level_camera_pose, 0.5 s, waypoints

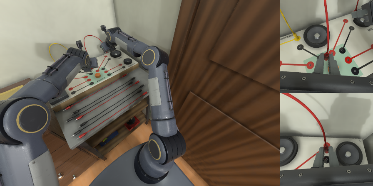R -242 428 750, -47 71 52, 68 -8 73, 11. L -303 429 562, -19 72 67, 98 5 21, 11. Base. Camera 544, 0 77 63, 100 0 0
R439607438453571552568492573011 L424607391481572567598505521011 B500500500

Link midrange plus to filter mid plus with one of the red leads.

R434614444449564557575500566000 L427614400479564573596500528000
